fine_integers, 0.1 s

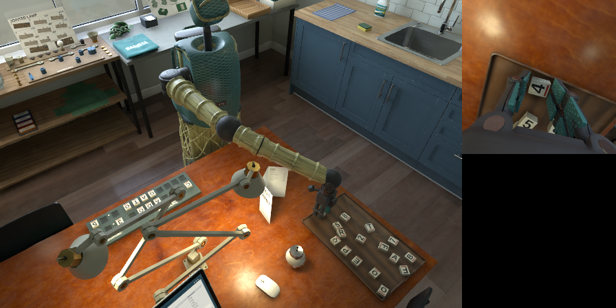R 914 222 35, 0 0 -100, -32 95 0, 43. Base. Camera 1582 -463 1301, -66 24 -71, 37 93 -3
91404,22218,3455,-5155,30963,-66,4349,0,0,0

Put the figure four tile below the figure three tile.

91378,22230,3280,-5151,30955,-66,4348,1,0,-1
